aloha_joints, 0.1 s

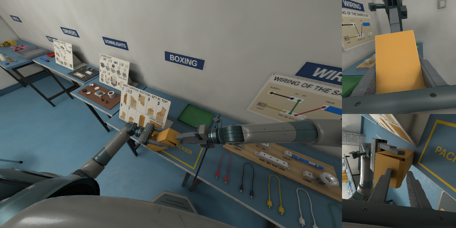R joints 80 40 -115 128 40 -19 -63, 433 31 199, 6 81 -58, -4 -58 -81, 35. L joints 4 29 -17 98 -61 76 -88, 438 92 162, -7 -100 1, -100 7 0, 71. Torso joints 832. Base. Camera 130 16 754, 64 14 -76, 21 -98 0
[0.073, 0.511, -0.291, 1.708, -1.059, 1.325, -1.529, 0.55, 1.392, 0.702, -2.002, 2.241, 0.699, -0.326, -1.105, 0.27, 0.832, 0.000, 0.000, 0.000]

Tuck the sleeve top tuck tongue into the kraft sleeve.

[0.071, 0.508, -0.289, 1.702, -1.053, 1.328, -1.534, 0.48, 1.379, 0.691, -1.996, 2.231, 0.692, -0.332, -1.102, 0.27, 0.832, 0.000, 0.000, 0.000]
